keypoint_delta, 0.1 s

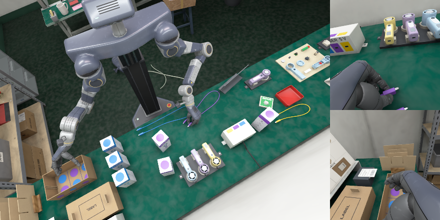R -598 865 113, 26 71 -66, -93 0 -36, 93, tips 15 -7 124, 21 101 125, 3 100 125, -13 101 122, -27 98 106. L 42 1095 416, -25 92 -31, -77 0 64, 0, tips 15 -34 125, 16 -55 126, 7 -44 74, -10 -40 66, -21 -39 59. Base. Camera 1111, -11 90 43, 99 12 0

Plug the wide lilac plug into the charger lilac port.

R500500500504500502496500499t500500500i500500500m500500500l500503499 L500501500t502480492i504518492m500500497r500500497l500500497 B500500500
